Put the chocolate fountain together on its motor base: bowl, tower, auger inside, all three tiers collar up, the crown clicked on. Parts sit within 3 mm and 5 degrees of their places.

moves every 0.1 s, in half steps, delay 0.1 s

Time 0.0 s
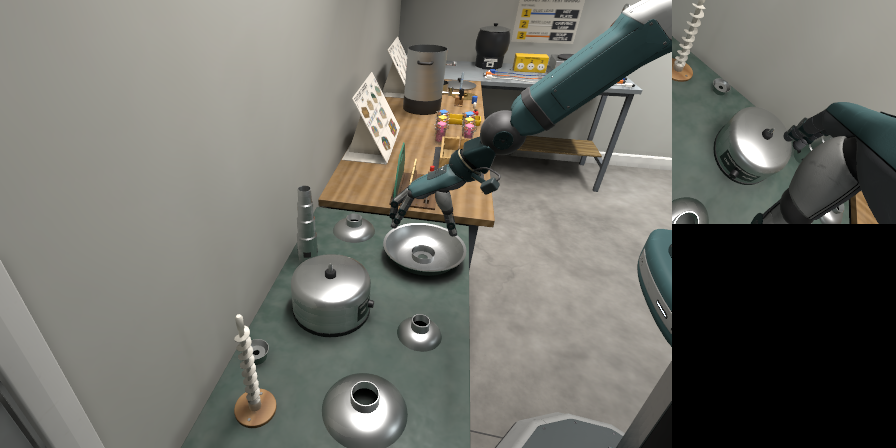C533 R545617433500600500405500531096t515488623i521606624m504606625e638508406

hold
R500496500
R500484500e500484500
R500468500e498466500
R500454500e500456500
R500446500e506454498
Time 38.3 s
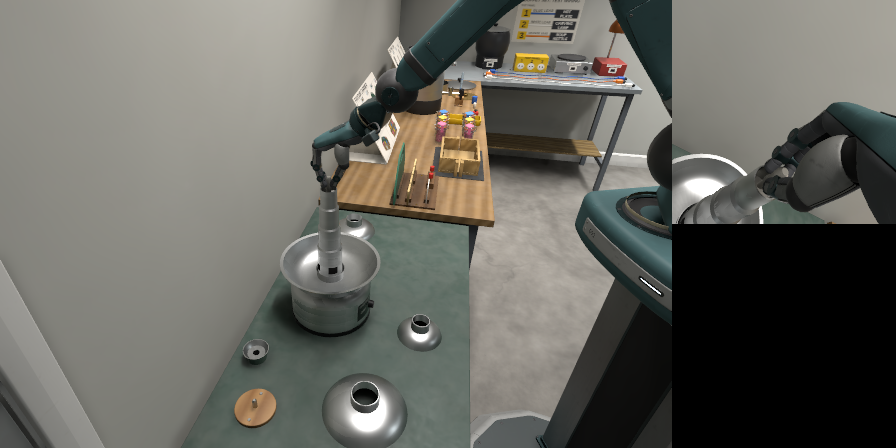C533 R497600452493600501411493544003t515537624i524554625m506556625e587491414

Rt500498500i500502500m500502500
Rt500496500i500504500m500504500
Rt500491500i501514500m500511500
Rt500491500i500514500m500511500
Rt500494500i500509500m500506500
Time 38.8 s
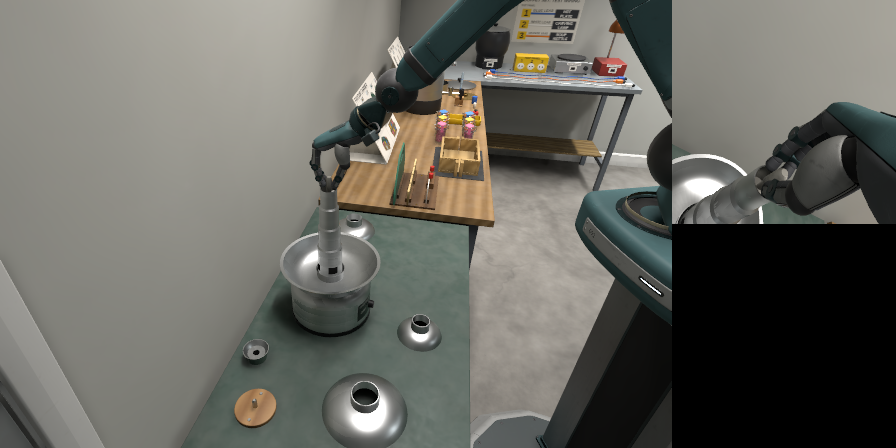C533 R497600452493600501411493544013t515532624i524559626m506561625e587491414

Rt500498500i499502500
hold
hold
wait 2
R500496500
R500490500
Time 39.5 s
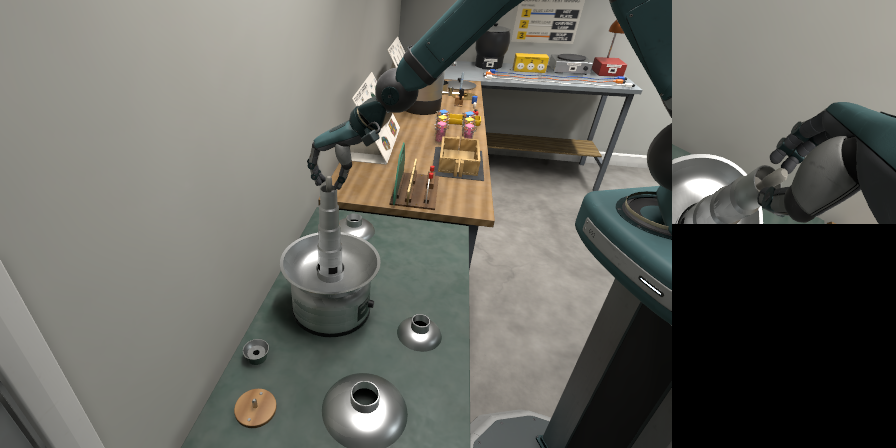C533 R497600452493600501411493544026t515526624i524567626m506567625e587491414

R500480500
R500468500
R498468494498500496500
R493478483498498494500
R485498469498494494500t500489500i500511500m500512500
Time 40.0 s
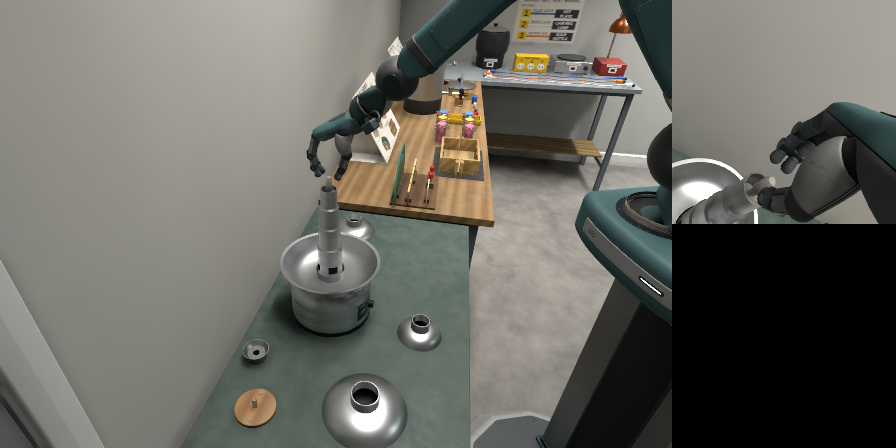C533 R497595451494600501411494544026t515526624i524567626m506567625e590489413

R482516455496492494500t500477500i500523500m500524500
R483536439492494497500t500475500i500524500m500524500
R484552427488500501500t500483500
R487562421484506503500
R493568418483510507500
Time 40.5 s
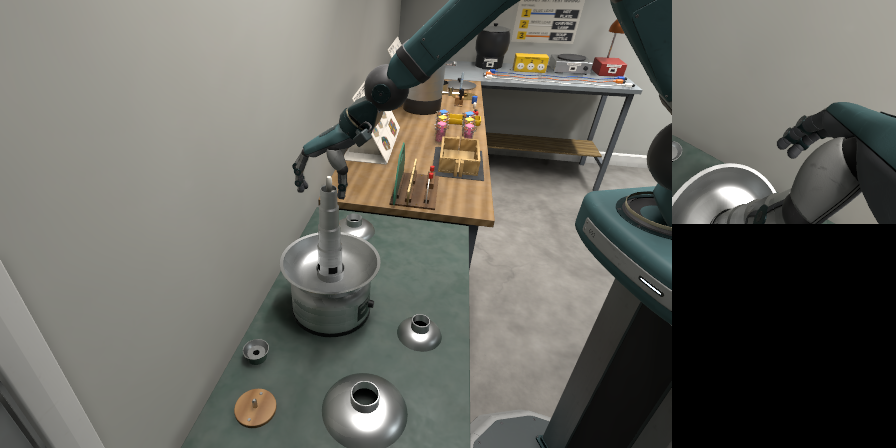C533 R493600438497600495409500541074t515503625i524591626m507591625e586491410

R499572418481512510500
R505576419481514512500
R511578421479516514500
R518578422477516514500
R524578426477516514500
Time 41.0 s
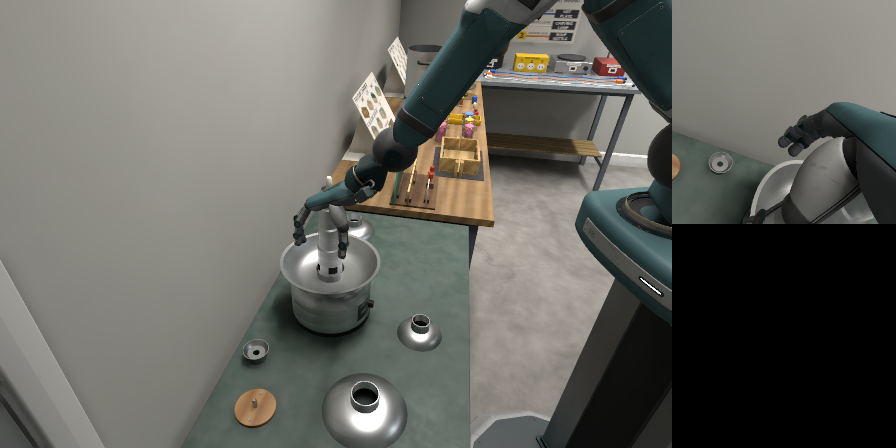C533 R493620416487597478414500551078t515500625i524593626m507593625e576497406

R528580427477514516500
R530582431479512516500
R535582433479510516500
R539582437481508516500
R543584438481506514500
